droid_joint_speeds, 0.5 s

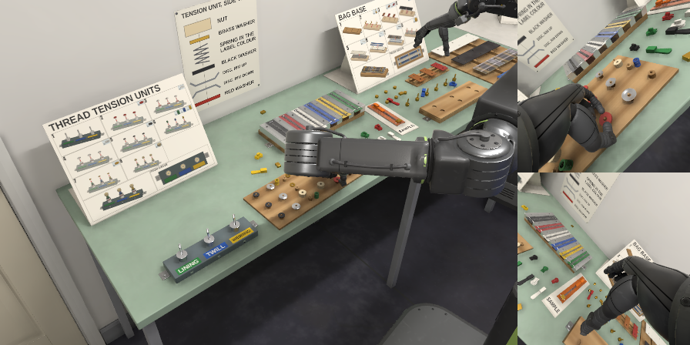R joints 35 91 -21 126 -103 71 -142, 442 -359 291, 0 0 -100, 100 0 0, 81, tips 13 -10 103, 18 89 104, 3 90 105, -11 90 102, -24 88 86. L joints 86 30 -126 110 23 -45 102, 468 45 16, -4 -12 -99, -95 33 0, 9, tips 15 -24 90, 15 -54 92, 5 -37 56, -8 -34 50, -18 -34 46. Torso joints 781. Base. Camera -96 911 933, 54 -53 -65, -72 -69 -4

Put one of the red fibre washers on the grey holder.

[0.01, 0.00, 0.01, 0.00, 0.01, 0.01, 0.00, 0.00, 0.000, 0.000, 0.000, 0.000, 0.000, 0.000, 0.000, 0.000, 0.000, 0.000, 0.000, 0.000, 0.000, 0.000, 0.000, 0.12, 0.01, -0.03, 0.08, 0.08, -0.01, 0.00, 1.00, 0.000, 0.000, 0.000, 0.000, 0.000, 0.000, 0.000, 0.000, 0.000, 0.000, 0.000, 0.000, 0.000, 0.000, 0.000, -0.003, 0.000, 0.000, 0.000]
